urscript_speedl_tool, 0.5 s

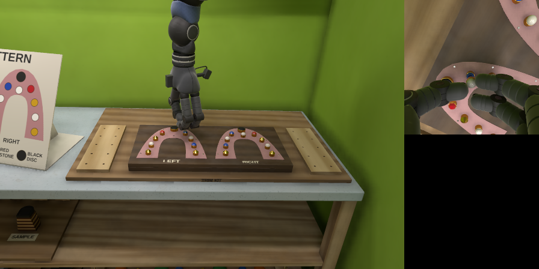R -39 409 829, 1 100 1, 47 1 -88, 5, tips 0 -16 159, 15 14 160, -15 10 159. Base. Camera 484, 2 47 88, 100 -4 0

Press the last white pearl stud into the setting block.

speedl(in_tool([-0.057, -0.016, 0.033, -0.01, -0.01, 0.04]), a=5)
rq_move(255)
set_thumb([0.000, 0.000, 0.000])
set_index([0.000, 0.000, 0.000])
set_middle([0.000, 0.000, 0.000])
set_base([0.000, 0.000, 0.000])
